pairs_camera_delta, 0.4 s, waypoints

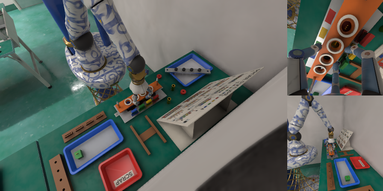R -18 9 727, 5 52 85, 57 69 -46, 62, tips 0 -47 146, 29 19 145, -29 19 145. Base. Camera 678, -5 -53 -85

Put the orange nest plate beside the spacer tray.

position x=-2 y=-22 z=-35 rotation rx=+0.1 ry=+0.0 rz=+0.0 grip=-15 thumb thumb_x=+0 thumb_y=+21 thumb_z=-4 index index_x=-4 index_y=-15 index_z=-2 middle middle_x=+4 middle_y=-15 middle_z=-2 | base forward=+0 left=+0 turn_left=+0.0
